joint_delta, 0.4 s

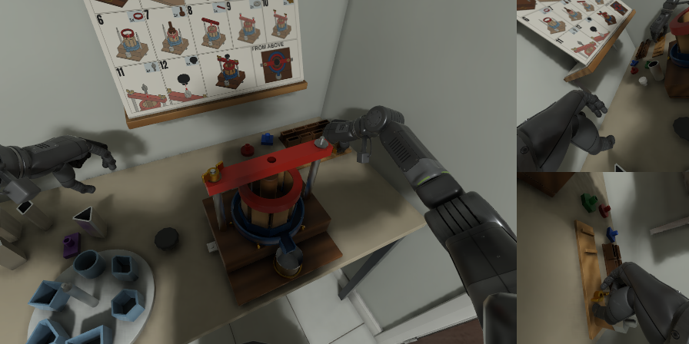R joints 53 39 -32 54 71 -55 -70, 658 -405 23, 32 -25 -91, 60 80 0, 18, tips 15 23 124, 15 70 125, 7 44 74, -10 40 66, -22 39 60. L joints 96 69 -97 112 77 -34 15, 520 231 181, 21 -15 -97, -79 55 -26, 44, tips 15 -17 125, 23 -77 126, 6 -76 125, -10 -41 66, -21 -39 60. Torso joints 251. Base. Head -13 43. Camera 111 -18 579, 65 -16 -74, -22 -98 2

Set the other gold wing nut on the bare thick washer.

R500500500499500500499485t500509500i501491500m500500500r500500500l500500500 L500500500500500500500499t500500500i500500500m500500500r500500500l500500500 B500500500
